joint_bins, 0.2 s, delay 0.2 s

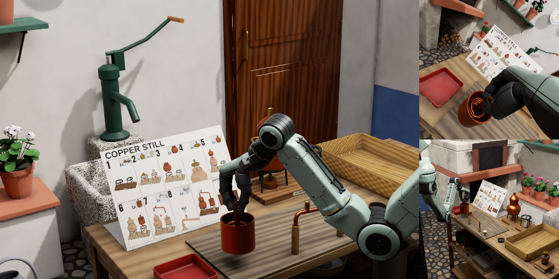R joints -88 27 112 -17 -105 19, 141 589 1026, 0 0 -100, 50 86 0, 10, tips 20 42 148, 31 69 150, 8 72 150, -13 50 69. Torso joints 653. Base. Camera -1153 192 1706, 88 32 -34, 33 -94 -3

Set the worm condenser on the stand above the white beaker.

128 128 128 128 128 128 0 128 128 128 128 128 128 128 128 128 128 128 128 128 128 128 128
